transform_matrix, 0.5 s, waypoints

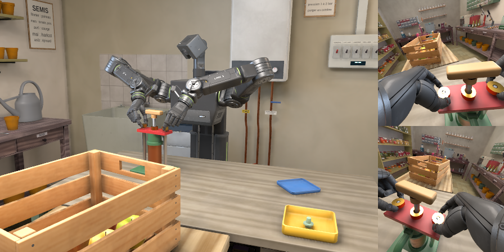R 561 -22 1040, 7 49 -87, 99 -11 1, 10, tips 12 23 104, 14 55 106, 5 37 55, -8 34 49, -18 33 45. L 570 88 1040, 13 -47 -87, -97 -24 -1, 11, tips 14 -23 104, 13 -55 105, 6 -36 54, -8 -34 49, -18 -33 44. Base. Camera 1689 730 1302, -88 -43 -20, -44 90 1
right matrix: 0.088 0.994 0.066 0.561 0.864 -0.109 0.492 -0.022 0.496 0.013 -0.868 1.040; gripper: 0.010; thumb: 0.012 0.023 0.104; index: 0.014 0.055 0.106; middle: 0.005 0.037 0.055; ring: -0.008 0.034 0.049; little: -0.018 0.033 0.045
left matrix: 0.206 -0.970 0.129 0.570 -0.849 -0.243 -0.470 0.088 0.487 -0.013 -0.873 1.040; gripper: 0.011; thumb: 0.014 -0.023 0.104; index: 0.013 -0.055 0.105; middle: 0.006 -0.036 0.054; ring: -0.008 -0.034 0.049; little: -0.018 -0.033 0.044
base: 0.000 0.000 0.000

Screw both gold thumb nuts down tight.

right matrix: 0.706 0.573 0.417 0.560 0.506 -0.819 0.269 -0.020 0.496 0.021 -0.868 1.040; gripper: 0.000; thumb: 0.015 0.035 0.101; index: 0.015 0.042 0.101; middle: 0.005 0.038 0.053; ring: -0.008 0.035 0.048; little: -0.018 0.034 0.043
left matrix: -0.493 -0.828 -0.267 0.572 -0.716 0.560 -0.417 0.089 0.495 -0.015 -0.869 1.040; gripper: 0.000; thumb: 0.014 -0.034 0.101; index: 0.015 -0.043 0.101; middle: 0.006 -0.037 0.053; ring: -0.008 -0.034 0.048; little: -0.018 -0.034 0.044
